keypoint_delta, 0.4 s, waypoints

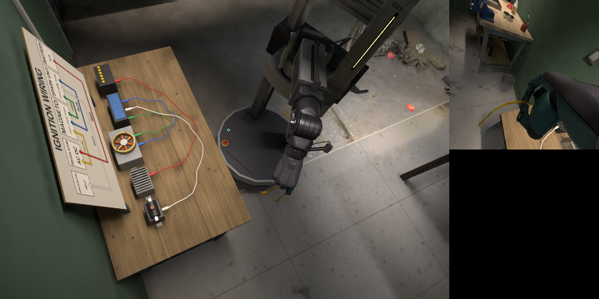R 326 868 274, 10 99 1, -33 4 -94, 0, tips 17 41 103, 21 50 102, 7 33 70, -8 28 64, -17 31 56. Base. Camera 2019, 13 91 40, 99 -14 0

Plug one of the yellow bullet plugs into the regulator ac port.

R339526510504500485488499496t501505497i500495496m500500501r500500499l500500501 B500500500
